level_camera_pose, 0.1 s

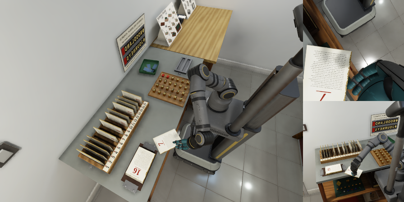R 112 805 284, -84 50 23, 48 87 -13, 22, tips 13 22 105, 17 57 105, 3 56 105. Base. Camera 887, -3 81 59, 100 4 0
R528701321416550523548587487022t500500500i500500500m500500500 B500500500

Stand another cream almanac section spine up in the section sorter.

R529708320413547513547588493023
